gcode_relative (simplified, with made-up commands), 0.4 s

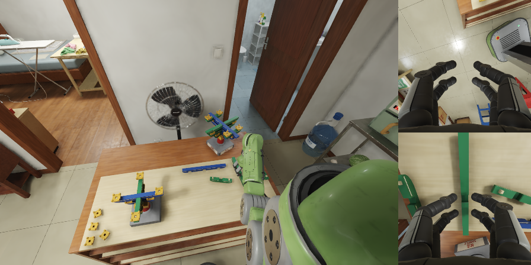R 447 -468 888, 0 0 -100, 22 98 0, 26, tips 18 -21 147, 18 21 147, -18 21 147, -18 -21 147. L 327 498 1045, 0 0 -100, -55 -84 0, 31, tips 18 24 146, 18 -23 146, -18 -24 147, -18 24 146. Base. Head -25 45. Camera 106 -34 1688, 64 -30 -70, -42 -91 0

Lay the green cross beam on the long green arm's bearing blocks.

T1 G91 G1 X-0.8 Y0.6 Z-11.8 A0.0 B0.0 C0.0 S26.0
T2 G91 G1 X0.0 Y0.0 Z0.0 A0.0 B0.0 C0.0 S31.8
